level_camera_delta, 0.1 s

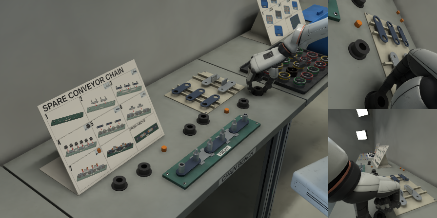R 434 945 1659, -2 98 18, -100 -1 -5, 19, tips 21 38 176, 21 93 178, 9 62 97, -14 57 87, -30 57 78. Base. Camera 968, 2 54 84, 100 -3 0

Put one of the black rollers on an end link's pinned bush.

R500500500500500500485t502524493i503477493m500500496r500501496l500501497
